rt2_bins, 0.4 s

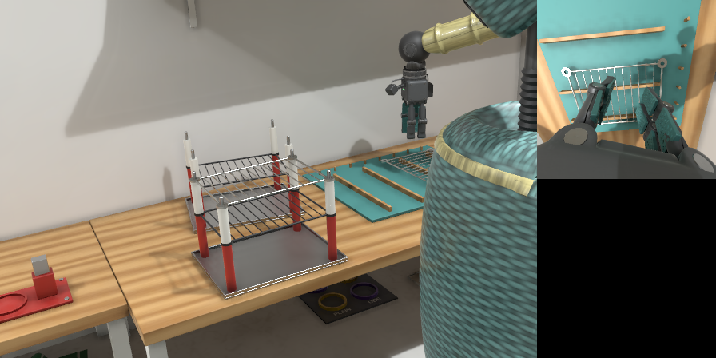R 701 -459 141, 1 0 -100, 84 -54 1, 47. Base. Camera -430 775 651, 78 -51 -36, -57 -82 -8

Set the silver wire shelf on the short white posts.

0 106 98 110 128 129 182 149 128 128 128
